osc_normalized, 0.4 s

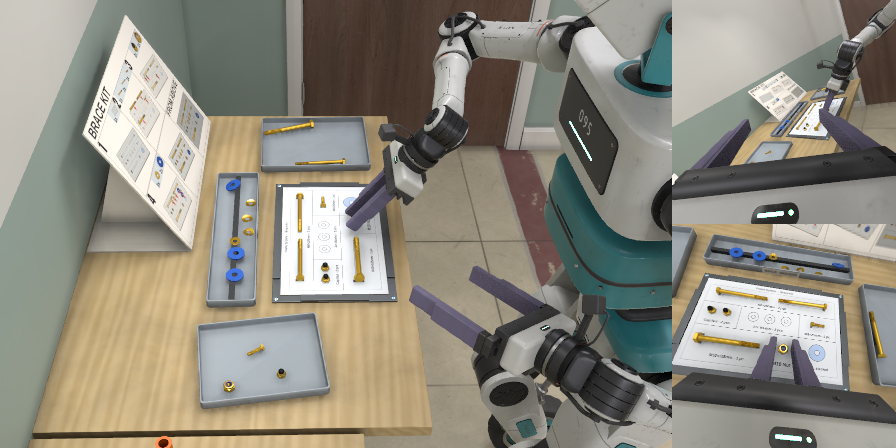R 452 -211 25, 59 -4 -80, -6 -100 0, 27. L 364 163 214, 60 -80 -7, -77 -55 -33, 128. Camera 619 926 1017, -9 -75 -66, -100 10 2

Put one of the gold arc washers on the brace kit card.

[0.030, 0.009, 0.224, 0.001, -0.002, 0.028, 0.58, 0.000, 0.000, 0.000, 0.000, 0.000, 0.000, -1.00]
